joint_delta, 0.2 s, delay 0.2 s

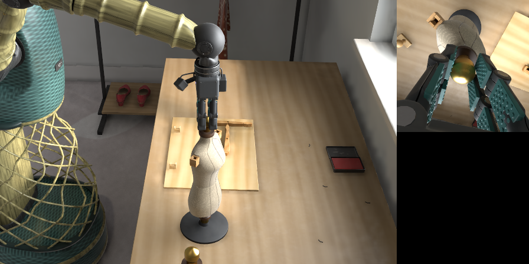R joints 146 27 10 75 151 73 168, 836 -452 402, 2 0 -100, -25 97 -1, 27. Torso joints 575. Base. Camera 1039 -1628 1220, -15 80 -58, 98 20 1

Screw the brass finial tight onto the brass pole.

R500499499500501500504521 B500500500
